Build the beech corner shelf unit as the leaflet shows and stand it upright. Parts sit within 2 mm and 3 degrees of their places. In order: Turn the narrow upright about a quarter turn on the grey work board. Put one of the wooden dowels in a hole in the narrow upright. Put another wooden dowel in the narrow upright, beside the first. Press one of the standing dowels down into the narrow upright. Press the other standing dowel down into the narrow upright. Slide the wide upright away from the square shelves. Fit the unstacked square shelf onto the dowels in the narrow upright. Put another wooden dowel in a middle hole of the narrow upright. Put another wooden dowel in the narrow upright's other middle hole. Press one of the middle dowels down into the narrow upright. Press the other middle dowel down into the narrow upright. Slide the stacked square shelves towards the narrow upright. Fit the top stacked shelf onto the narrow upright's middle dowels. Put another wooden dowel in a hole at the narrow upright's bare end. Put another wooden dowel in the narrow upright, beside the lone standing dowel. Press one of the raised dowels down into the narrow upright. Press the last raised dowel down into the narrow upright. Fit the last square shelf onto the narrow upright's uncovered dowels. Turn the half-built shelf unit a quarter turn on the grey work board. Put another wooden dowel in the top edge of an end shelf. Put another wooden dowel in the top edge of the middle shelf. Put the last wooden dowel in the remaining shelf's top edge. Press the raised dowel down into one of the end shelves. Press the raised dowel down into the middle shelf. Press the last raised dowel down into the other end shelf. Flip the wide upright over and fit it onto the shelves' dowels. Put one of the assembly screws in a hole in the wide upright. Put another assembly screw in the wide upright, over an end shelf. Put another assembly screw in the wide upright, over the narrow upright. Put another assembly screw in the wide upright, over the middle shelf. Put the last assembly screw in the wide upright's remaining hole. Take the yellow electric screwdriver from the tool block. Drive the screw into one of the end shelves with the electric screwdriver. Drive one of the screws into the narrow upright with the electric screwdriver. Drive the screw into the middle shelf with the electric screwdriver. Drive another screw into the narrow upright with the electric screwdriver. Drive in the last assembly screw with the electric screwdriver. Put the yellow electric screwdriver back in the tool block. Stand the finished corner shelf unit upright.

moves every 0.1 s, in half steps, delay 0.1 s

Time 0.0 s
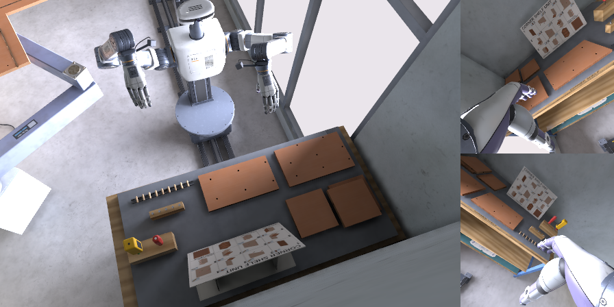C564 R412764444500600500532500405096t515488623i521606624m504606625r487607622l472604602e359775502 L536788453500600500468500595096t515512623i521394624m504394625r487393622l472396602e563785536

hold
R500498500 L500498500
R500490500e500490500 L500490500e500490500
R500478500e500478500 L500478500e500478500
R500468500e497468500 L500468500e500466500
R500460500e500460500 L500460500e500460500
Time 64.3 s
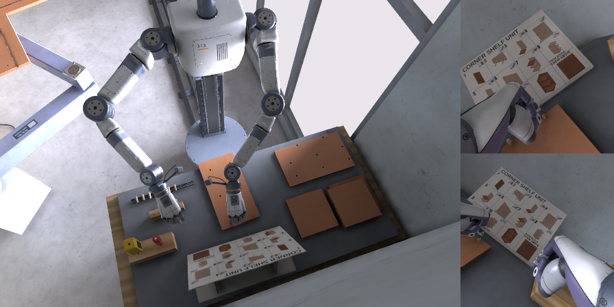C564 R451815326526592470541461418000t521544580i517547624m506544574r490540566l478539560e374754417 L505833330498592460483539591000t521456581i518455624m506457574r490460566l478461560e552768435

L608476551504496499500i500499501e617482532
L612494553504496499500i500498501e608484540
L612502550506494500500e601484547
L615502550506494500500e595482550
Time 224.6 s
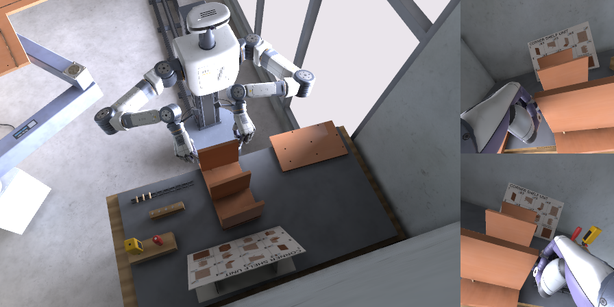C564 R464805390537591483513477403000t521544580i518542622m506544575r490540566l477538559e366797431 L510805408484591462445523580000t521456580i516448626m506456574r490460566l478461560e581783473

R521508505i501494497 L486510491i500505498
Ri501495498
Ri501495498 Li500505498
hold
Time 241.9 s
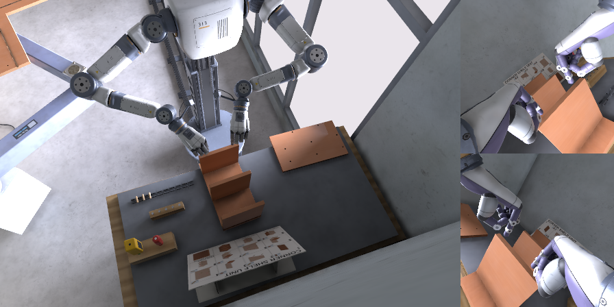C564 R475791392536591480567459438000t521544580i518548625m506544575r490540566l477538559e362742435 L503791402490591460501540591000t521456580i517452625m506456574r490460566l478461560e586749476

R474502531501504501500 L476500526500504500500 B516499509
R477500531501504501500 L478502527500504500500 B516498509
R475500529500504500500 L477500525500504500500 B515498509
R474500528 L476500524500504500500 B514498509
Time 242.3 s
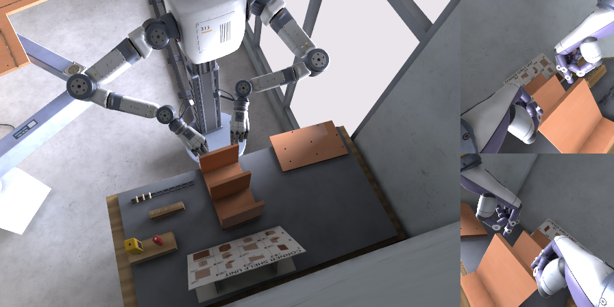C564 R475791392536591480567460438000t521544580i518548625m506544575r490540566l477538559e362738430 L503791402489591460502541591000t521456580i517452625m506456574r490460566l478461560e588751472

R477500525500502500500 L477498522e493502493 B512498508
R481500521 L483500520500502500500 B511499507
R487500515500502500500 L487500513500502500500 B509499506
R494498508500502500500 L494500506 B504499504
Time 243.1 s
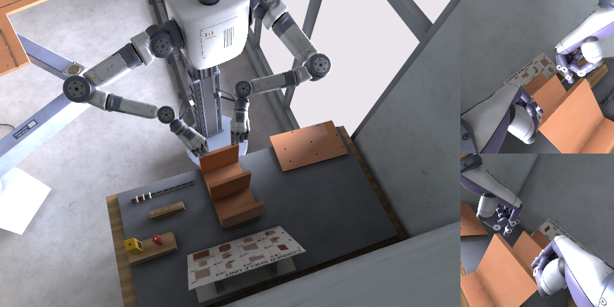C564 R475791392536591480567460438000t521544580i518548625m506544575r490540566l477538559e362733426 L503791402490591460501540591000t521456580i517452625m506456574r490460566l478461560e589752469

hold
hold
Rt500500507i499508502m500500503r500500501
Rt498493527i499526505m499504520r500499512l501499504
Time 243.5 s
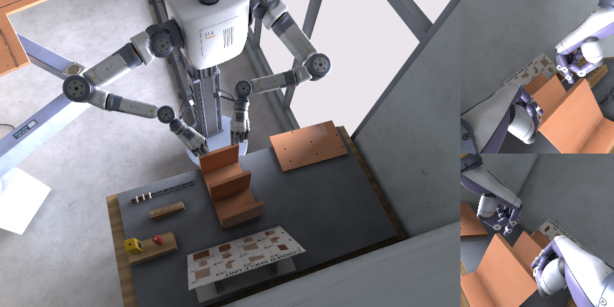C564 R475791391536591480567460438000t521544580i518548625m506544575r490540566l477538559e362733426 L503791402490591460501540591000t521456580i517452625m506456574r490460566l478461560e589752469

Rt496470542i501540503m498525542r499508536l501500524
Rt495452536i503551498m498549545r498542553l497522546
Rt496450518i504537496m499557530r498560544l493556542
Rt498469502i503523495m500539510r499556520l493560522
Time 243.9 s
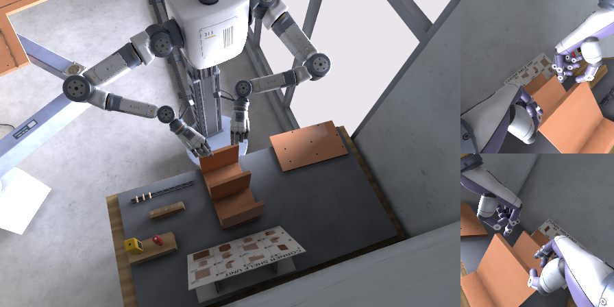C564 R475791391536591480567460438058t516510624i519591628m504576622r488559614l476545596e362733426 L503791402490591460501540591000t521456580i517452625m506456574r490460566l478461560e589752469

Rt499486498m500520501r500529502l496546497
Rt500495499r500514498l501517494
Rl501509496
Rl501502499
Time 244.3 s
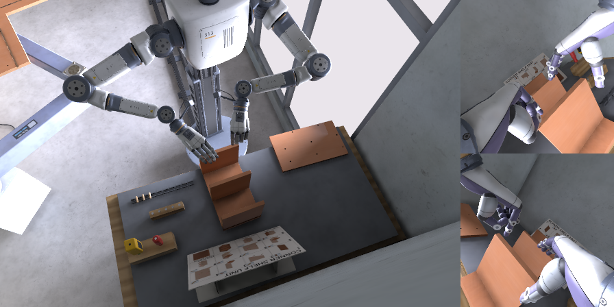C564 R475791391536591480567460438096t515488623i521605624m504606626r488604622l472601604e362733426 L503791402490591460501540591000t521456580i517452625m506456574r490460566l478461560e589752469

R500492494504502499500t500511501i500485501m500490499r500490499l500495503 L513500502
R497476483510504496500i500483501m500488499l500490505 L541500505500496500500
R496470465521506490500t500514501m500489500r500489499l500489505 L572500508500494500500
R495480446534510484500t500512500i500488500m500488500r500488500l501490503 L596500510500492500500e563476562
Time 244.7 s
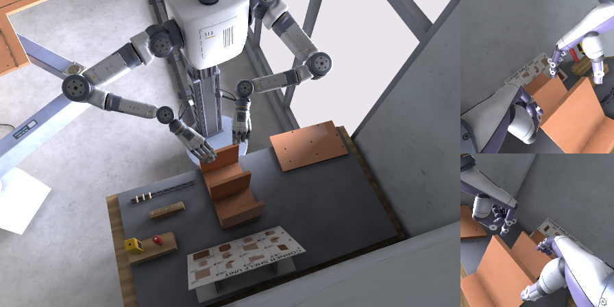C564 R475788389537591484565462435081t515498624i521591625m504596625r488596621l472596607e362730425 L509791403490591460500540591000t521456580i517452625m506456574r490460566l478461560e594751474

R494494431544512479500t500513500i500487500m500488500r500487500l501489502 L607500510500492500500e565466570
R494500431544512479500t500512500i500487500m500488500r500487500l500488500 L600500509501492501500
R494500436539512479500t500512500i500495500m500488500r500488500l500489500 L588500507501494501500
R494504439537512481500t500510500i500495500m500489500r500495500l500497500 L585500507501492499500
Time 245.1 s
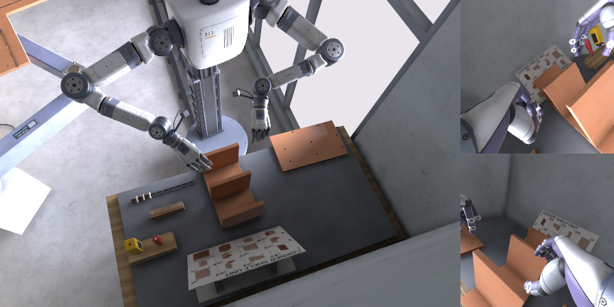C564 R475786377549587507556475421052t515512624i521577625m504582625r488582621l473580609e364730423 L529791405492591460494540591000t521456580i517452625m506456574r490460566l478461560e606745489

R500520425534512484500i500495500m500498500r500494500l500497500 L599500510501492499500e540470573
R509538408531510486500t500499500i500498500m500498500r500498500 L619500513500490500500e541462586
R515548415521506490500t500507499i500496500m500497500r500497500 L634500512500490500500e538458594
R519546437t502524494i500489497m500491498 L634502512500490500500e530462591
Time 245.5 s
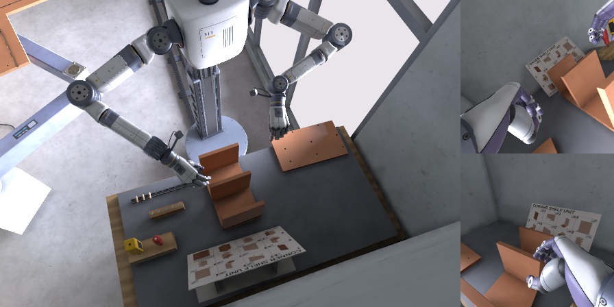C564 R476791361559578522547489413041t515519624i521573625m504576625r488575621l473576609e371739416 L551791408495591459489540591000t521456580i517452625m506456574r490460566l478461560e613738506

R512530466t500504500i500498500m500499500 L612500512500490500500
R503512489t500494501i500504501m500501501 L586498511500492500500
Rm500503501 L548498506
L520500503
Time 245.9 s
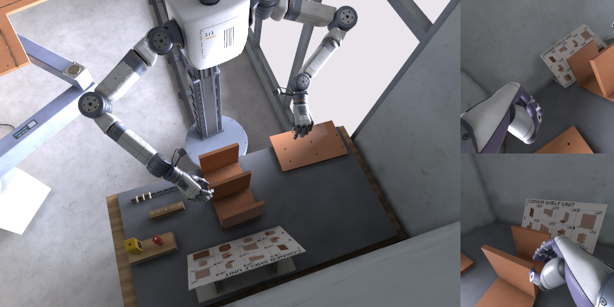C564 R478796354560577523547490412032t515525624i521571625m504573625r488574621l473576609e375743414 L573791410497591459483540590000t521456580i517452625m506456574r490460566l478461560e616733518

Rt500498500i500501500
R500502497
hold
hold
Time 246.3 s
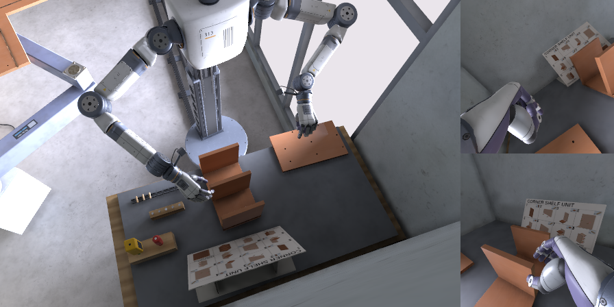C564 R478796354560577523547490412037t515521624i521573626m504573625r488574621l473576609e375743414 L574791410497591459483540590000t521456580i517452625m506456574r490460566l478461560e616733519

R511514506
R522528509e514508489
R531538512
R530536510 L501500499
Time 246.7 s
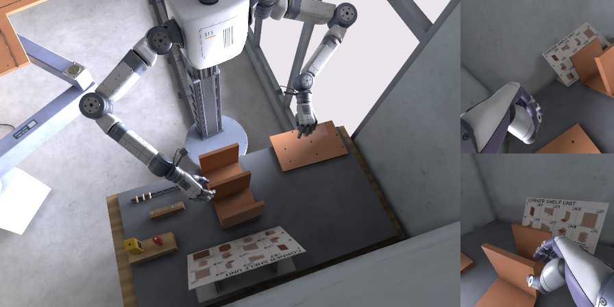C564 R481800356560577523547490412037t515521624i521573626m504573625r488574621l473576609e377744412 L574791411498591459483540590000t521456580i517452625m506456574r490460566l478461560e616733519

R528540512
R525534509
R515522507
hold
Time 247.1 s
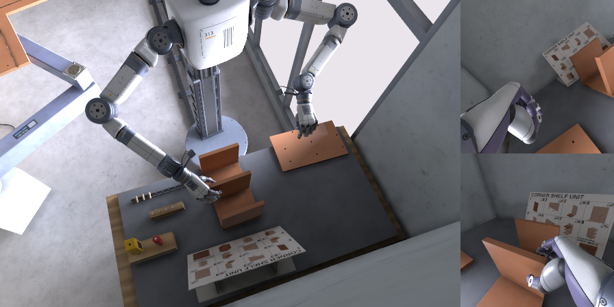C564 R487808358560577523547490412037t515521624i521573626m504573625r488574621l473576609e381748411 L574791410497591459483540590000t521456580i517452625m506456574r490460566l478461560e616733519

hold
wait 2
Rt500505500i500494500m500495500r500495500l500495500
hold
Ri500494500m500495500l500495500
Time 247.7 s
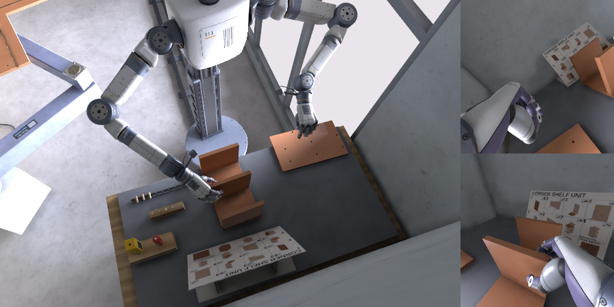C564 R487808358560577523547490412033t515523624i521570626m504571625r488572621l472573609e381748411 L574791410497591459483540590000t521456580i517452625m506456574r490460566l478461560e616733519

Rt500504500i500494500m500495500r500495500l500495500
Ri500494500m500495500l500495500
Rt500503500i500494500m500495500r500495500l500495500
Rt500504500i500494500m500495500r500495500l500495500
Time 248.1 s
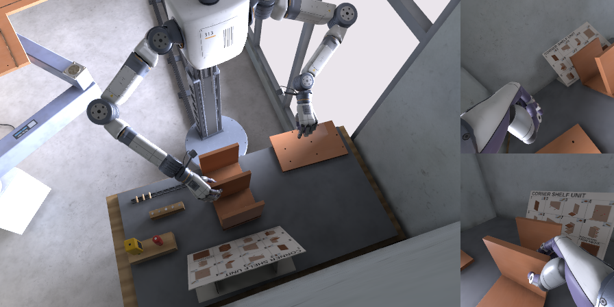C564 R487808358560577523547490412021t515527624i521563626m504565625r488566621l472567609e381748411 L574791410497591459483540590000t521456580i517452625m506456574r490460566l478461560e616733519

Ri500494500m500495500r500495500l500495500
Rt500504500i500499499m500495500r500495500l500495500
Rt500504500m500495500r500495500l500495500
Rt499499500i500500499m500495500r500495500l500495500
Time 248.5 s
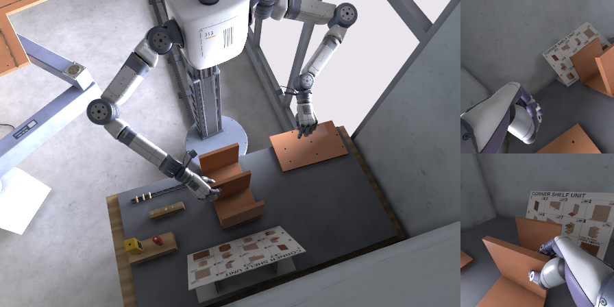C564 R487808358560577523547490412014t516530624i521560626m504559625r488560622l472561609e381748411 L574791410497591459483540590000t521456580i517452625m506456574r490460566l478461560e616733519

Rt500501500i500498500m500500499r500494500l500495500
Rt501519493i500488496m500495497
Rt504536484i499479492m500491495
R501500501t506546473i498474487m501487493r501493497
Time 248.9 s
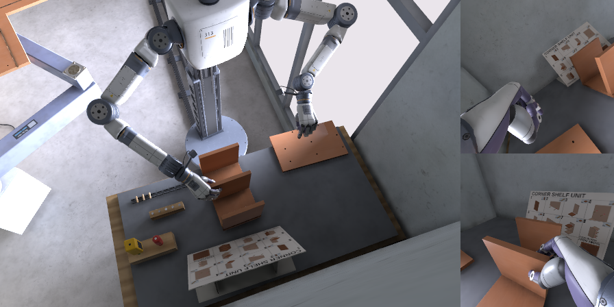C564 R487808358560577523547490412011t516532624i521559625m504558625r488555622l472556609e381748411 L574791410497591459483540590000t521456580i517452625m506456574r490460566l478461560e616733519

R508492503499500504500t506544474r501492496
R517484506496500510500i498473487m501486493l500499500
R531472512493498515500e513488485
R541464516493498521500
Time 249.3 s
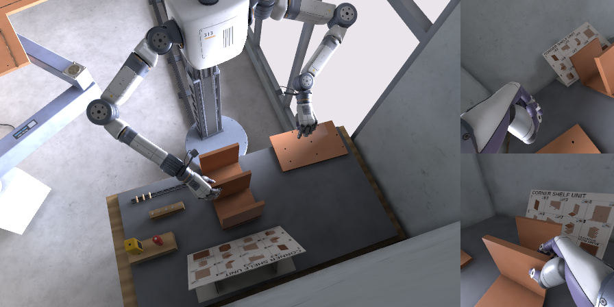C564 R488807358556580522547491412009t516534624i521559625m505557625r488555622l472555609e382747409 L574791410498591460484540590000t521456580i517452625m506456574r490460566l478461560e616733519

R552456519491500525500
R556454521490500527500
R559454521488500528500
R559454521488500531500
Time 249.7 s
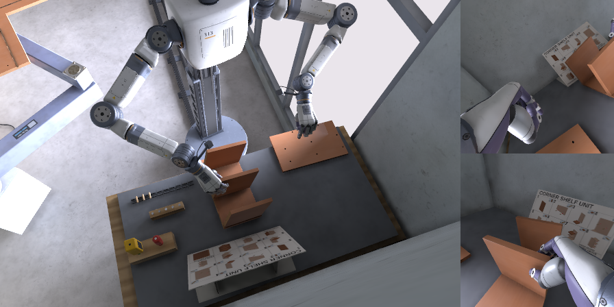C564 R496800362540590516549494413009t516534624i520559625m504557625r488555622l472554609e389748405 L574791410498591459483540590000t521456580i517452625m506456574r490460566l478461560e616733519

R558450519488500528500
R555438519487500527500
R551432518488500525500
R544428516491500522500t506544473r500495498
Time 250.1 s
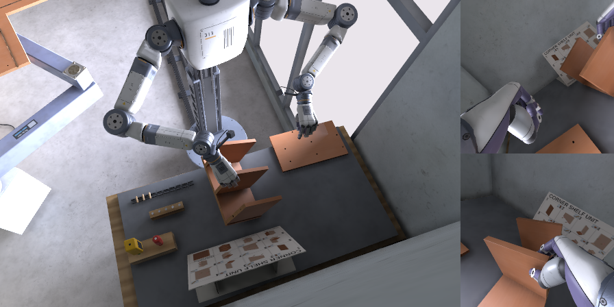C564 R507793365521597508550497413009t516534624i520559625m504557625r488554621l472554609e404748397 L574791410497591460483539590000t521456580i517452625m506456574r490460566l478461560e616733519

R527448513494500514500
R510468507
Re501492496
Rm501488494r501496498
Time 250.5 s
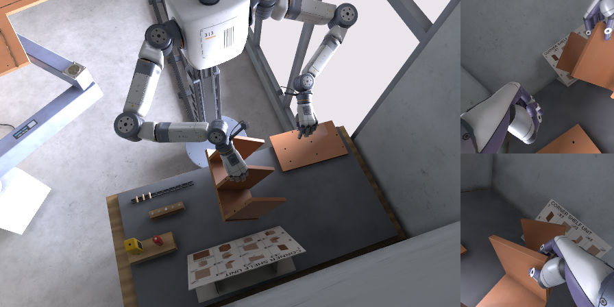C564 R512786367512599505550498413009t517534624i520559625m504556625r487553621l472554609e410746394 L574791410497591460483540590000t521456580i517452625m506456574r490460566l478461560e616733519

hold
hold
hold
hold
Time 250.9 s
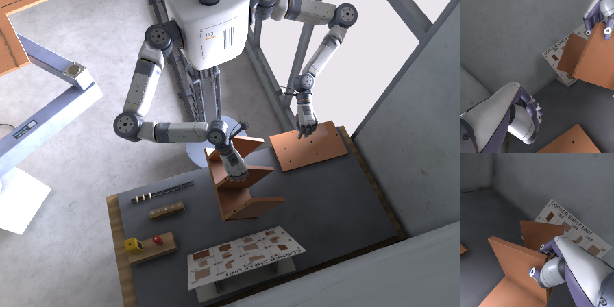C564 R511786367512599505550498413009t518534624i520560626m505556625r488552620l472554609e409746394 L574791410497591460483539590000t521456580i517452625m506456574r490460566l478461560e616733519

hold
hold
R499488504
hold
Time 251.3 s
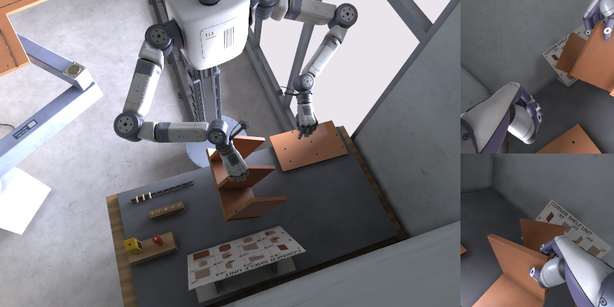C564 R512786367513599505550498414009t518534624i520560626m505556625r488552620l472554609e409746394 L574791410497591460483539590000t521456580i517452625m506456574r490460566l478461560e616733519

hold
hold
hold
hold
